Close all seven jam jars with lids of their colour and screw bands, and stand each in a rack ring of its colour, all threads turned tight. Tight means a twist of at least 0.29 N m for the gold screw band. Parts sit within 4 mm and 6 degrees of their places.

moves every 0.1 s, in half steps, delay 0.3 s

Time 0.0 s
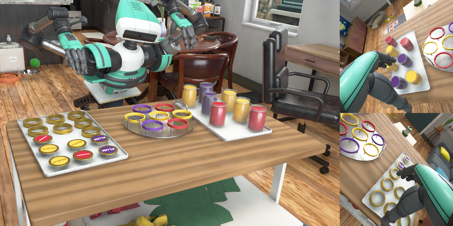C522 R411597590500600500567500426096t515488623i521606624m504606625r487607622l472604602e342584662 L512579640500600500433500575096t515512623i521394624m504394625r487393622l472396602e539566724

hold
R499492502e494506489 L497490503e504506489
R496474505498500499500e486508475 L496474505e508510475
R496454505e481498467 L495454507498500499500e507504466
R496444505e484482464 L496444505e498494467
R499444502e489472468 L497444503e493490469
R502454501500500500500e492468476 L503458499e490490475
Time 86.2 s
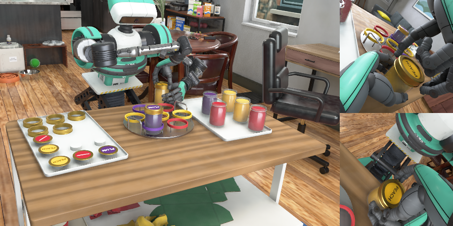C522 R496621631500600503429498571068t516504624i524588625m506588625r490540566l478539560e438583596 L495633632408524469469501595059t515491625i521417625m504416625r487416622l472421609e546632752

Rt500516500i499494500m500494499l501501497
Rt500516499i500492500m500492499r500500497
Rt500517499r500500497l501500498
R500500500500504500500t500520498i500491500m500491499l500500498
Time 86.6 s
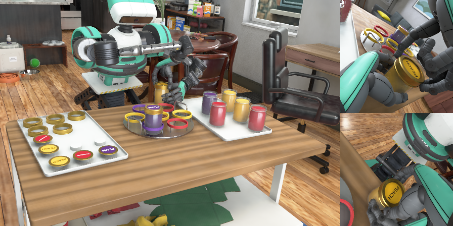C522 R496621631500600502425499566066t516506625i524588626m506587625r490540564l479539558e439583597 L495633631408524469469501595059t515491625i521417625m504416625r487416622l473421609e546632752

R500500500500524500500t500524498i499489500m500489499r500500497l500500498e482492491
R502500501502548501500l500500498
R500500500502582501500r500501497l500501498
R500502500500608500500t502524497l500501498e412500463
R498502499500622500500
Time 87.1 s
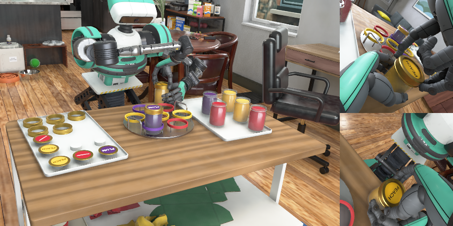C522 R496621631500600502429499570065t515507624i524587626m506586625r490540560l479540555e438582597 L495633632408524469469501595059t515491625i521417625m504416625r487416622l472421609e546632752

R500500500501624498500r500501498l500501498e385486472
R500502500501624498500
R500502500501622498500e390470494
R500500500501616498500i499489499r500502499
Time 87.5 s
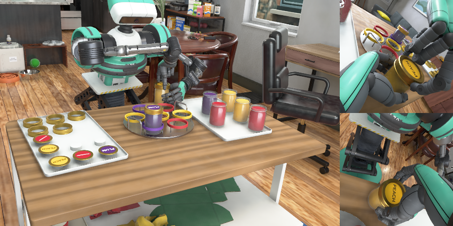C522 R496621631501600501488499599064t515507624i524587626m506586625r490541558l478541552e423582590 L495633632408524469469501595059t515491625i522417625m504416625r487416622l472421609e546633752

R500500500501608498500
R500500500500602500500e448442519
R500500500500596500500
R501500503498594499500
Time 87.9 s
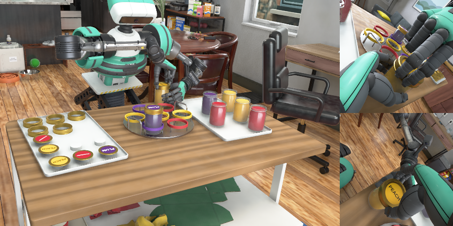C522 R496622631502600501566498575064t515507624i524587626m506587625r490542556l478542551e402576589 L495633631408524469469501595059t515491625i521417625m504416625r487416622l472421609e546632752

R499500502498594499500t504524498
R500500500497594501500e534456517
R503500499499598502500e560474510
R503500499499606502500
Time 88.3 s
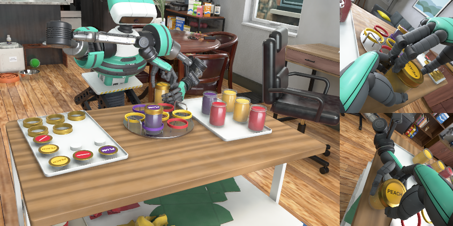C522 R496622631501600500599498516064t514507624i524587625m506587625r490543556l478542551e395565593 L495633632408524469469501595059t515491625i521417625m504416625r487416622l472421609e546633752

R502500501498600499500 Lt502459490m501513498l499501500
R502500501496578500500
R502500501497552501500
R501500498499536502500
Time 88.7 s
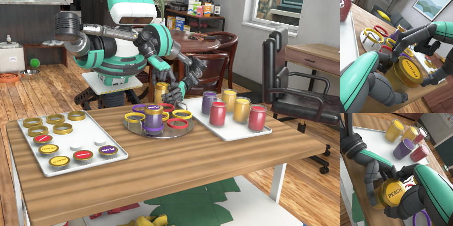C522 R496622631501600501586500450064t515508624i524587625m506587625r490543556l478542551e405558596 L495633632408524469469501595059t515491625i522417625m504416625r487416622l472421609e546633752

R501500498499526502500
R502500501499524502500e525486516
R502500501499522502500
R502500501499522502500
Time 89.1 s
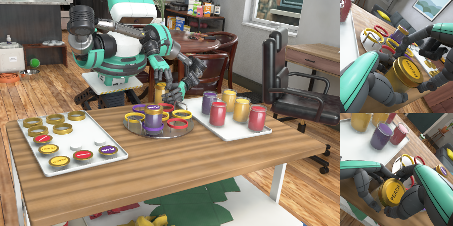C522 R496622631501600500558499419064t515508624i524587625m506587625r490543556l478542551e416553600 L495633632408524469469501595059t515491625i522417625m505416625r487416622l473421609e546633752

R501500498500522500500
R501500498500524500500t507523498i498488500m499488498
R500500500500522500500
R500498500500518500500t510524498i497489500
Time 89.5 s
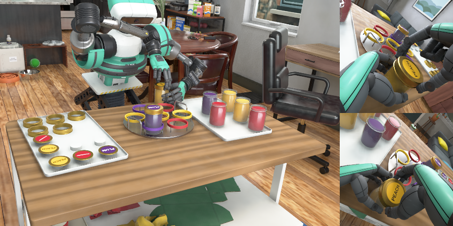C522 R496622631500600499545499411064t513508624i525587625m507587625r490543556l478542551e421551603 L495634632408524470469501595059t515491625i522417625m505416625r487416622l473421609e546633752

R500500500500498500500 L500498500500500500500
hold
Rt511524498
hold
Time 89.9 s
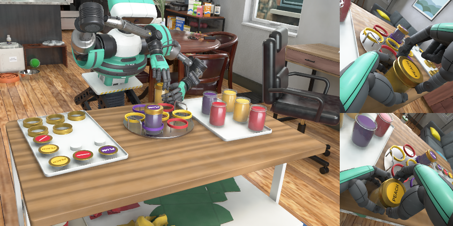C522 R496622631500600499533499406064t511508624i525587626m506587625r490543556l478542551e424550605 L495633632408524470470501595059t515491625i522417625m505416625r487416622l473421609e546633752

L502500501
L500498500500500500500
R502502501500502500500
Lt504459490
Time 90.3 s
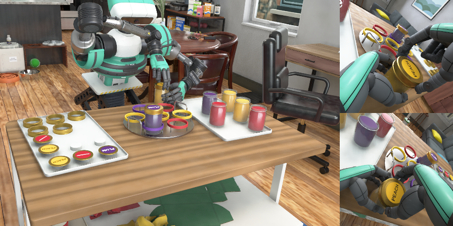C522 R496622631500600499537499407064t514507624i524587626m506586625r490543556l478542551e423550604 L495633632407525471470501596059t515491625i522417625m505416625r487416622l472421609e546633752

hold
R500502500 L500498500500500500500
hold
hold
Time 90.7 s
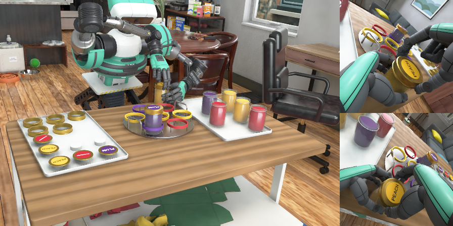C522 R496622631500600499537499407064t514507624i524587626m506586625r490543556l478542551e423550604 L495633632407525472471501596059t514491624i522417625m505416625r487416622l472421609e546633751

hold
Rt509524498 Lt504461491i499521496m500513498l501500500
Lt502480498i499510499m500506499r500503500
L500500500t500501500i500500501m501500500r500499500l499500500
Li500499500m500499500l499499500
R502502501 Lt500501500i500499500m500498500r500498500l499498500
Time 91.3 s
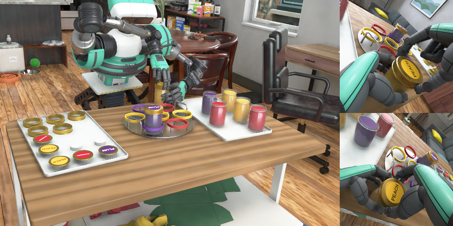C522 R496622631500600499537499407064t515507624i524587626m506586625r490543556l478542551e423550604 L495633632407525473472501596059t514491624i522417625m504416626r487416622l472421609e546633751

Lt501501500i500498500m500498500r500498500l500497500
Rt501524497i498487499m500491499 Lt501502500i500497500m500497500r500496500l501497500
Lt501508500i500492500m500492500r500492500l501491500
Rt498524497m501491499 Lt500506500i500494500m500494500r500494500l501491500
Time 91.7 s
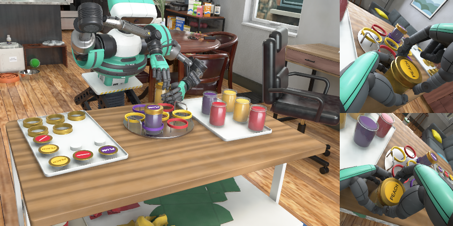C522 R496622631500600499537499407064t521507625i523587626m505585625r490543556l478542551e423550604 L495633631407525473472501596064t514494624i521416625m505414626r487414622l471420609e546633751

Lt500503500i500497500m500497500r500498500
Rt498523497i500487500 Lt500501500i500498500m499499500r500499500l501496499
R500496500 L505498503500498500500t500503500i499496500m499497500r500497500l500494498
R500488500 L513496506500496500500
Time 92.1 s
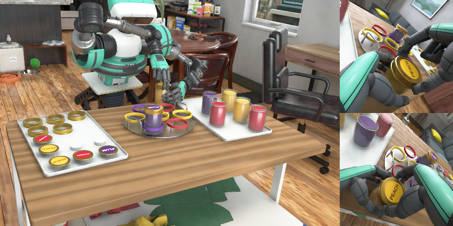C522 R496622631500600499536499407063t521508625i522588625m504585625r490543556l478542551e424550604 L495633631407525472471501596076t515499624i522409626m505408626r487407622l472411609e546633751

R500472500t499523498 L527488510499496502500
R500454500 L541476514
R500438496 L554458513
R500426486 L563440509
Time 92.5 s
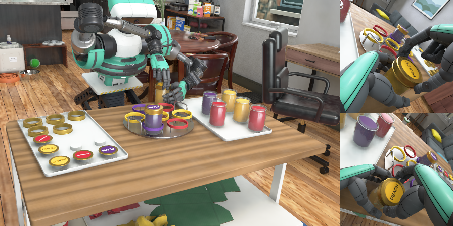C522 R496622631500600499536499407064t518508624i523588625m505586625r490543556l478542551e423550604 L496633632408525471470501595082t515502624i521405626m504405626r487405622l473405607e547632752

R499422468500502500500e463484502 L569420504500498500500
R498426451t499523497e459490498 L574406500t500499500
R496442431500504500500e457502489 L577402495500496500500
R495464414e457514482 L585412493499496502500
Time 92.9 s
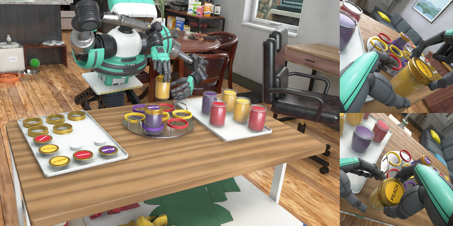C522 R496611630500600499536499407064t517507625i523587626m505586625r490543556l478542551e419548604 L506625634408524470469501595083t515503624i521404626m504404626r487404622l472405607e548629755

R494486401498504499500e457522478 L596434490
R496500395e460526477 L606456489499498502500
R495510392498504499500e465530477 L616478489
R494516394e469532478 L622494490500496500500
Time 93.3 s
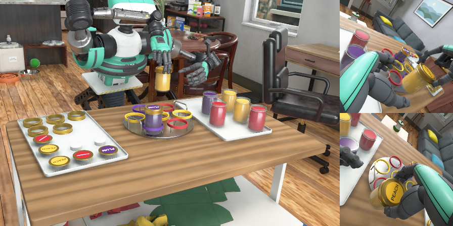C522 R496600617500600499534499406064t515508624i523587626m505586625r490543556l478542551e411548602 L522608633409525468467501594082t515502624i521404626m504404626r487404622l472405607e552623752

R493520399e474530481 L626500488500496500500
R495520404498502499500e479526484 L626500488500496500500
R495524423498504499500e487524487 L623504489
R497526446e492518490 L621508489500496500500
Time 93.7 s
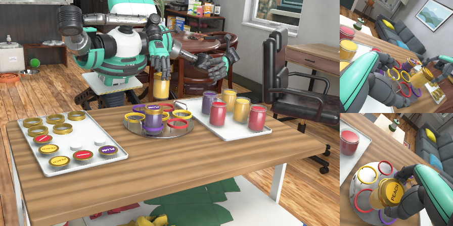C522 R495602596500600499532499405064t515508624i523587626m505586625r490543556l478542551e404554598 L545602631409524466466501594082t515502624i521404626m504404626r487404622l472405607e555623744

R498524470 L602526492
R499516490 L577550495500496500500
R499510502 L547576497
L523592498500496500500
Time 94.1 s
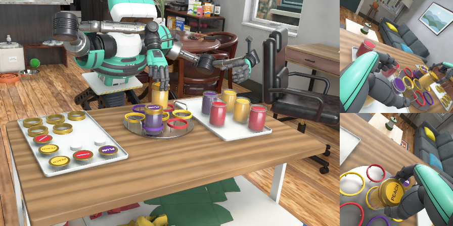C522 R494607579501600499530499405064t515508624i523587626m505586625r490543556l478542551e401559595 L571602628410524465464501593082t515502624i521404626m504404626r487404622l472405607e557621730

L507586500
L502564501
L499532502501498498500
L497514501
